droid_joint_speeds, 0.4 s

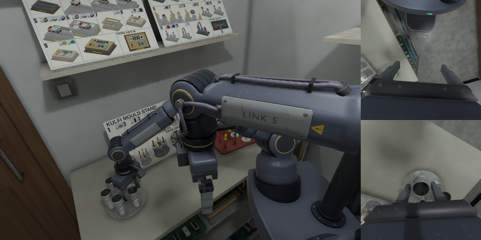R joints -1 56 -4 62 -19 63 42, 617 -223 99, 0 0 -100, 56 83 0, 54. L joints -41 20 0 86 -15 88 43, 377 25 376, 0 0 -100, 0 100 0, 110. Torso joints 586. Base. Camera 424 317 727, -5 -86 -51, -99 11 -9

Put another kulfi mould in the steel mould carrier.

[-0.02, -0.22, 0.00, 0.09, 0.01, 0.12, -0.03, 0.48, 0.00, 0.00, 0.00, 0.00, 0.00, 0.00, 0.00, 0.00, 0.000, 0.000, 0.000, 0.000]
